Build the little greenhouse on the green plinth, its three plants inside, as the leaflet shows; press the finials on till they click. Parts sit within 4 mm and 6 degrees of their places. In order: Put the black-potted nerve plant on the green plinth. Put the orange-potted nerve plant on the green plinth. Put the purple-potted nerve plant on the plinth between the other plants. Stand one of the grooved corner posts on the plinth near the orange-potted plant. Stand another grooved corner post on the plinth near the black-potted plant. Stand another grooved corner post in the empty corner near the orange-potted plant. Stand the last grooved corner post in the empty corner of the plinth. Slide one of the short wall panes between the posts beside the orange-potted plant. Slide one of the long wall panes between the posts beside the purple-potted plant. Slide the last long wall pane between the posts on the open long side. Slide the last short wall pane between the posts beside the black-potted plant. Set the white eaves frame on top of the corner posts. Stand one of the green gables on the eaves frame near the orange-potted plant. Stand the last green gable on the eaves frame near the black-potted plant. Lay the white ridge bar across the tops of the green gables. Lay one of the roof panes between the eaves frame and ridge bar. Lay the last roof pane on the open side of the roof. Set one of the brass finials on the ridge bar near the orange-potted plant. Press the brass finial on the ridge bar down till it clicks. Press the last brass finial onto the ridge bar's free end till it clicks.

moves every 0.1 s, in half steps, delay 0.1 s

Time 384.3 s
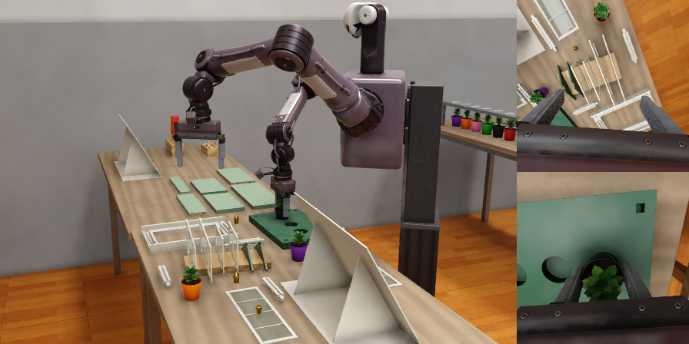C515 R519675755499600500463500593054e546565812 L457604652500600500403500524110e519520610

hold
hold
hold
hold
R500492500 L501502492500500500492
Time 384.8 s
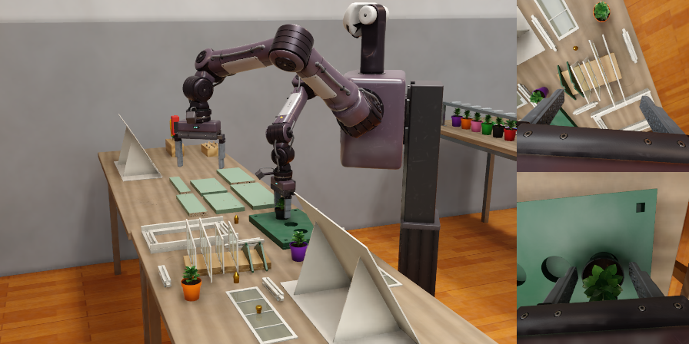C515 R519675755499600500463500593074e546565812 L457604652500600500403500524110e519520610

R500478500 L498508477
R503466500 L491522462500496500484
R503458500 L488542450500492500500
R502454499 L484560442500488500477
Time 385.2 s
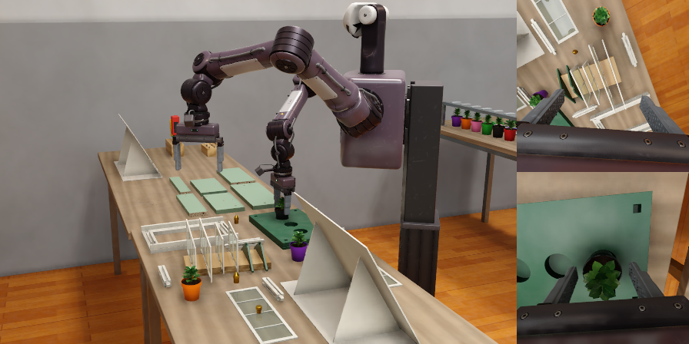C515 R519670756499600500463500593074e548562813 L455608646500600500402500522102e518523606

R502450499 L482574439500486500500e481552471
R497450500 L482582439498486501500e478570464
R489452498 L485584439500484503500e481576464
R471456494 L490586440501484502500e488576467
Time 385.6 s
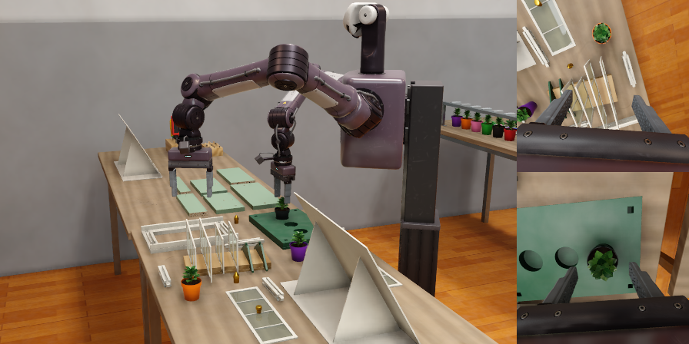C515 R518659755499600500463500593074e550556814 L451625633500600500401500511086e515537598

R448462491 L495586439500486500500e493574470
R426468487 L500580440498486501500e498566474
R412472485 L506570444498486501500e505554476
R411478484 L510556450501490502500e507538482
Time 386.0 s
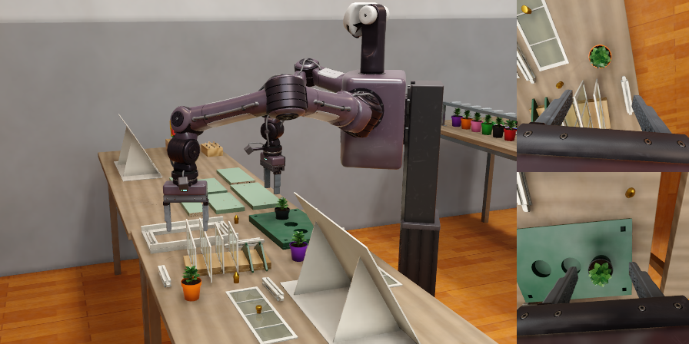C515 R508652754499600500463500593074e546553810 L450642621500600500400500501086e515549593

R418484486500500500500 L515544459501494502500e511532482
R430492489 L515532474e508528487
R441498491 L512526489500498500500e499516498
R456502495500500500500 L504516499e490506507
